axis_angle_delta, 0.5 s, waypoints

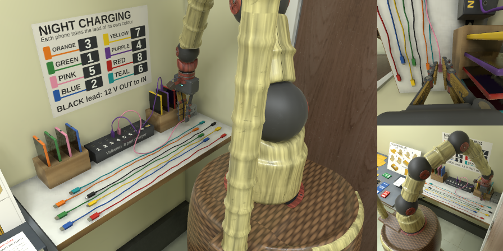R 573 -285 59, 6 0 -100, 100 4 6, 11. Base. Camera -239 533 695, 60 -62 -51, -72 -70 0

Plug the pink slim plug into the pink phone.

position: 1.0 12.9 10.5; rotation: 0.97 0.23 -0.08 14.9; gripper: 1.0
base: 0.0 0.0 0.0
